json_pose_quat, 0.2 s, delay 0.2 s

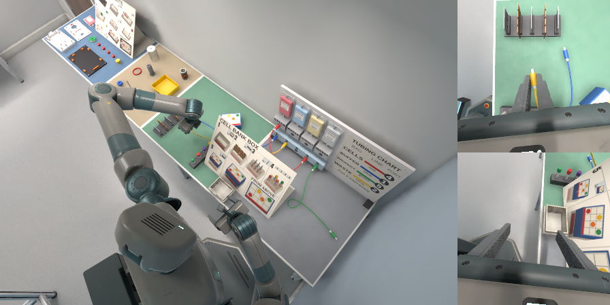R 250 183 963, -11 62 -77, 97 23 5, 104. L 318 607 963, -13 32 -94, 91 41 1, 13. Camera 190 -171 2148, 17 42 -89, 85 -52 -8
{"right": {"position": [0.250, 0.183, 0.963], "rotation": [0.248, -0.579, -0.743, -0.227], "gripper": 0.104}, "left": {"position": [0.318, 0.607, 0.963], "rotation": [0.144, -0.536, -0.826, -0.101], "gripper": 0.013}}

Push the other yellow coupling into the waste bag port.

{"left": {"position": [0.396, 0.595, 1.078], "rotation": [0.132, -0.711, -0.675, -0.144], "gripper": 0.000}}
